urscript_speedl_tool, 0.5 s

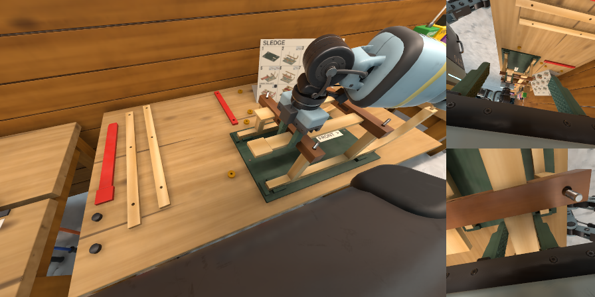R 185 327 294, -1 100 -1, 35 0 -94, 42. L -440 143 89, 67 71 24, -34 0 94, 96. Base. Head -20 52. Camera 516, 0 79 62, 100 0 0

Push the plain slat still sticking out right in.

speedl(in_tool([0.017, 0.000, 0.000, 0.00, -0.01, 0.00]), a=5) # right
rq_move(124) # right
speedl(in_tool([0.000, 0.000, 0.000, 0.00, 0.00, 0.00]), a=5) # left
rq_move(33) # left
set_base([0.000, 0.000, 0.000])
set_head([0.00, 0.00])
